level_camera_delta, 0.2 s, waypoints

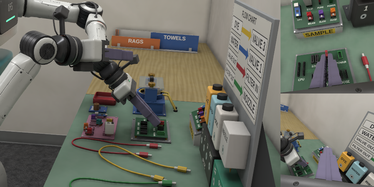R -16 242 1043, 71 18 69, 71 -24 -66, 0. L 82 485 1223, 71 71 -1, -2 0 -100, 5. Base. Camera 1380, 2 31 95, 100 -7 0

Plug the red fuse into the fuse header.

R500500500500500500501 L500504500500500500495 B500500500
